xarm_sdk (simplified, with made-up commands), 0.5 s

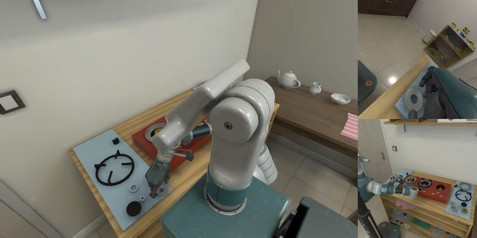R 335 -39 876, 0 1 -100, -21 98 1, 35, tips 15 13 110, 15 81 111, 6 44 74, -10 40 66, -22 39 59. Base. Camera -24 183 1558, 57 -55 -61, -71 -70 -4
arm.set_servo_cartesian([334.5, -39.0, 876.4, 179.3, 0.3, -168.1])
arm.set_gripper_position(306)
arm.move_thumb(15.3, 12.7, 110.2)
arm.move_index(15.4, 80.8, 111.4)
arm.move_middle(6.0, 43.5, 74.1)
arm.move_ring(-9.9, 40.0, 65.7)
arm.move_little(-21.7, 39.1, 59.4)
base.move(0.0, 0.0, 0.0)

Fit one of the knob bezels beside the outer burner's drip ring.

arm.set_servo_cartesian([335.2, -38.5, 870.0, 179.7, 0.2, -168.1])
arm.move_thumb(15.2, 12.4, 110.2)
arm.move_index(15.2, 80.6, 111.0)
arm.move_middle(6.0, 43.7, 73.8)
arm.move_ring(-9.9, 40.1, 65.4)
arm.move_little(-21.1, 39.1, 60.2)
base.move(0.0, 0.1, 0.0)
